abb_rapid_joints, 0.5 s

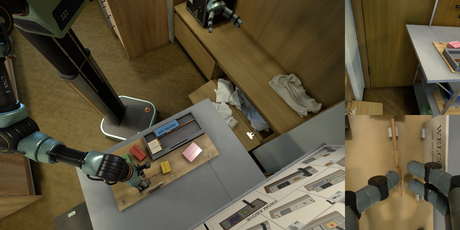R joints -6 41 92 40 -69 49, 450 -465 68, 27 -1 -96, 65 -74 19, 8, tips 0 -12 144, 12 13 145, -12 13 145. L joints 21 28 67 103 -67 8, 636 268 257, 55 -81 -20, -82 -57 6, 126, tips 0 75 145, 12 -74 147, -12 -74 147. Torso joints 890. Base. Camera 602 -469 830, -14 38 -91, 96 26 -4
T_ROB_R: MoveAbsJ [-6.5,41.2,91.6,40.3,-69.1,49.1], vmax, fine, tool0;
T_ROB_R: g_MoveTo 8.0;
T_ROB_R: Set_thumb [0.0,-12.0,143.9];
T_ROB_R: Set_index [11.5,12.8,145.4];
T_ROB_R: Set_middle [-11.5,13.4,145.5];
T_ROB_L: MoveAbsJ [20.7,27.8,66.5,103.3,-67.3,8.2], vmax, fine, tool0;
T_ROB_L: g_MoveTo 126.1;
T_ROB_L: Set_thumb [0.0,75.1,145.4];
T_ROB_L: Set_index [11.5,-74.1,146.5];
T_ROB_L: Set_middle [-11.5,-74.1,146.5];
Set_torso [890.0];
Set_base [0.0,0.0,0.0];

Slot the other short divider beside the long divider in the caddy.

T_ROB_R: MoveAbsJ [-5.6,38.5,88.3,38.4,-67.5,46.9], vmax, fine, tool0;
T_ROB_R: g_MoveTo 14.5;
T_ROB_R: Set_thumb [0.0,-16.3,145.7];
T_ROB_R: Set_index [11.5,15.7,147.1];
T_ROB_R: Set_middle [-11.5,15.1,147.1];
Set_base [0.2,0.1,0.0];
